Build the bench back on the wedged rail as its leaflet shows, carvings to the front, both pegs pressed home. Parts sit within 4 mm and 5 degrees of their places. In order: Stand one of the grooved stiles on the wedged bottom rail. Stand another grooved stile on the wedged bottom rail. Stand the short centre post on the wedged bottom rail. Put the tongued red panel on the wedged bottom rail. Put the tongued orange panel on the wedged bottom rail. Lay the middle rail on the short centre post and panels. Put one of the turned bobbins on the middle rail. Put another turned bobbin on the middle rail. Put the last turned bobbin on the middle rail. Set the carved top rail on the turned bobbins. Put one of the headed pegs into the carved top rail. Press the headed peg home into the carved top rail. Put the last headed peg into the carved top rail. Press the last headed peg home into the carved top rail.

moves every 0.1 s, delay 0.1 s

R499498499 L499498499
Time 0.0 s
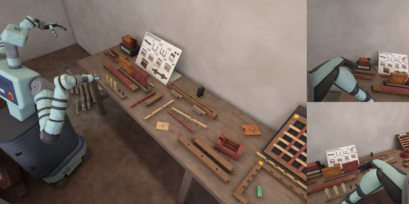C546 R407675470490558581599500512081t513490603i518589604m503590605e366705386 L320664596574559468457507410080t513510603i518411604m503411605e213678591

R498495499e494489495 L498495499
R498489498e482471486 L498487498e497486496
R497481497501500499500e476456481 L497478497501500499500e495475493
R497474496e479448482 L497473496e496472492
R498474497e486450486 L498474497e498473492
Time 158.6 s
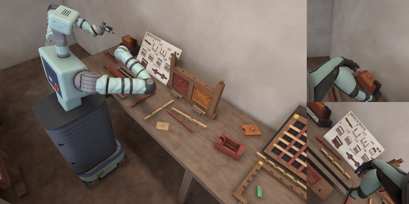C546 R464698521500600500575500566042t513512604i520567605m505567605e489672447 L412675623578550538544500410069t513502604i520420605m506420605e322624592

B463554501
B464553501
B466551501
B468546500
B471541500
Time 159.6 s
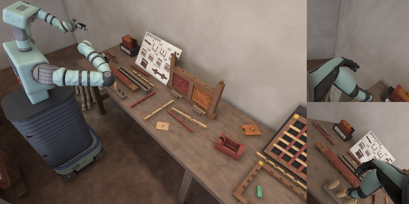C546 R406697537500600500575500566042t513512604i520567605m505567605e433673462 L354675639578550538544500410069t513502604i520420605m506420605e266624606

hold
hold
hold
hold
R498501500
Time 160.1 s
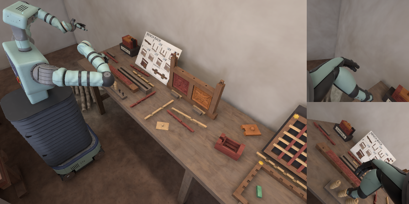C546 R406698537499600500575501567042t513512604i520567605m505567605e431673463 L353675639578550538544500410069t513502604i520420605m506420605e263624606

R501506501
R503514502
R504521504
R504523505
R503522505
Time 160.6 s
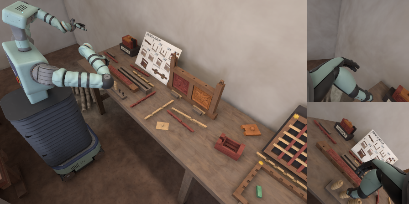C546 R407704538500600500575501567042t513512604i520567605m505567605e430678462 L353675639578550538544500410069t513502604i520420605m506420605e263624606

R502515503
R501508501
R500503500
R500500499
R500499499
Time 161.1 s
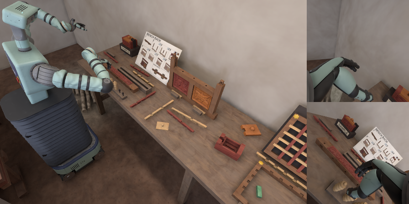C546 R408712540500600500575500567042t513512604i520567605m505567605e428685462 L353675639578550538544500410069t513502604i520420605m506420605e263624606

hold
hold
R500502499
R500507499t500502500i500498500m500498500
R500514500t500506500i500497500m500497500
R500520500t500502500i500498500m500498500
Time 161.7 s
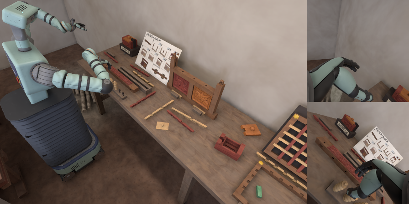C546 R408714540500600500575500567041t513512604i520566605m505566605e427686461 L353675639578550538544500410069t513502604i520420605m506420605e263624606

R501522500501500499500
R501522500
R500518499t500499500
R500512499
R499507499
